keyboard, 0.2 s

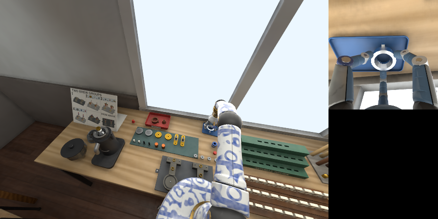R 381 810 588, 1 100 0, -64 1 77, 54, tips 0 -34 146, 31 17 146, -31 18 146. Base. Camera 846, 0 72 70, 100 0 0

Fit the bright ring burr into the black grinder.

> a12 r25 s6 e3 x15
